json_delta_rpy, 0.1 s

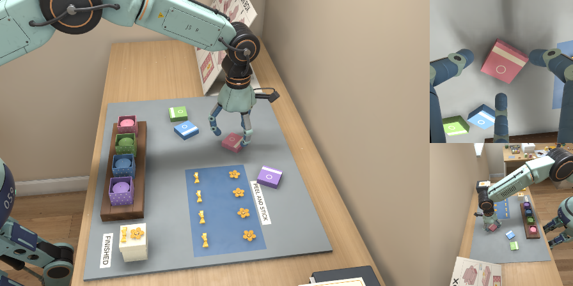R 650 52 52, 1 -1 -100, -72 -70 0, 73, tips 0 -45 147, 38 22 147, -39 22 147. Base. Camera 442 -677 673, 15 74 -66, 98 -20 1

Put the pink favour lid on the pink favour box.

{}
